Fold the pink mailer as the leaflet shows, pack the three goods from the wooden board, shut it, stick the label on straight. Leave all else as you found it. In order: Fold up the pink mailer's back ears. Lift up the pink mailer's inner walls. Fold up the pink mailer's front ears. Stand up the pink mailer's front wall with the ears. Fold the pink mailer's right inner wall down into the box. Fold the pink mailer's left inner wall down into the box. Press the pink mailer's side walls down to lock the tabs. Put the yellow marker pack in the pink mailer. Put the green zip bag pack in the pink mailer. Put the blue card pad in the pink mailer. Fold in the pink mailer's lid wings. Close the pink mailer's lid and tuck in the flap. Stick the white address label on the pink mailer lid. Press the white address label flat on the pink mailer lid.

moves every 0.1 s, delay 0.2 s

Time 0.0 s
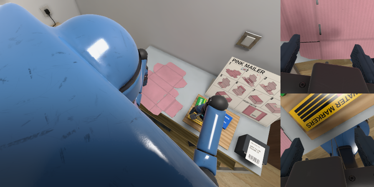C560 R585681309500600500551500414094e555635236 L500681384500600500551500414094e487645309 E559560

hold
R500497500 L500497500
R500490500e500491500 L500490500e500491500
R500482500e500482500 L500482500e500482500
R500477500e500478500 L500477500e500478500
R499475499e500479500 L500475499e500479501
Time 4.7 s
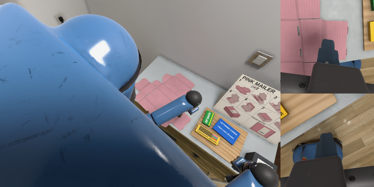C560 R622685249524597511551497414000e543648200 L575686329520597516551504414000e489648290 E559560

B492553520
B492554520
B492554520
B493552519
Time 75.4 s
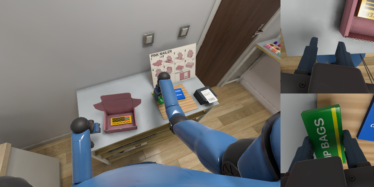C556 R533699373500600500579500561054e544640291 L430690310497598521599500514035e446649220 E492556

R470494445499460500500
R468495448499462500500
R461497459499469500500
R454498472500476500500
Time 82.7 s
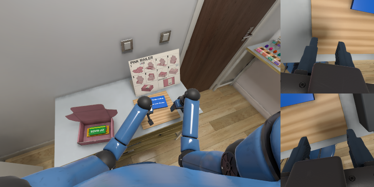C556 R562694349490598515598507518068e550649261 L506693338503598518598494518035e459644260 E492556

hold
hold
hold
hold
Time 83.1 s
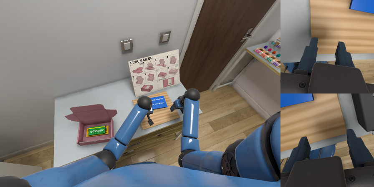C556 R563693350490598516598507518068e554649263 L507693339503598518598493518035e462644262 E492556

hold
hold
hold
hold
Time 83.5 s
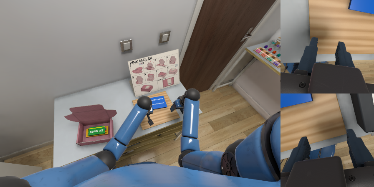C556 R562694349490598515598507518068e552649262 L506693339503598518598494518035e460644261 E492556

R498500509500500500467 L498500509
R498502521 L498501521
R497503536 L497503537
R496505549 L496505549
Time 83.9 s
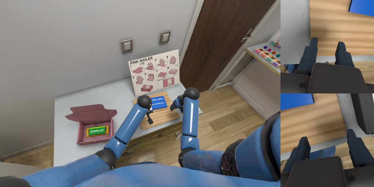C556 R562694354490598516598507518068e554649268 L506693344503598518598493518035e463643266 E492556

R495508552 L495508552
R494512547 L494512548
R495519533 L495519534
R497525519 L497524519
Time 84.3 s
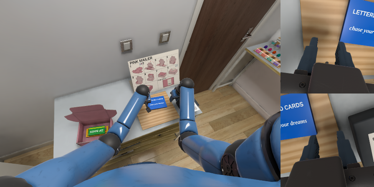C556 R559698374490598515598507518035e555642286 L504698364503598518598494518035e467633281 E492556

R499523507 L499523507
R501517500 L500517501
R501510499 L500509499
hold
